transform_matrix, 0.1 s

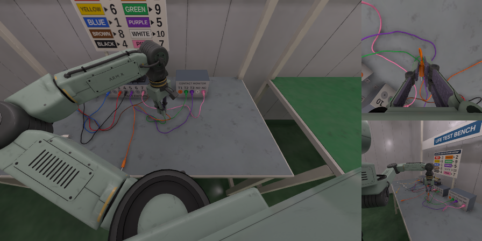R 617 -64 111, 0 0 -100, -59 81 0, 11. Base. Head -18 52. Camera 227 -23 524, 59 -19 -79, -31 -95 0
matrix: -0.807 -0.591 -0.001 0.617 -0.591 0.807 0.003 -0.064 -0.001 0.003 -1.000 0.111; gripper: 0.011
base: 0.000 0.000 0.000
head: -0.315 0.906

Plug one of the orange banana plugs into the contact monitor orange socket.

matrix: -0.953 -0.304 0.000 0.647 -0.304 0.953 0.003 -0.102 -0.001 0.003 -1.000 0.108; gripper: 0.000
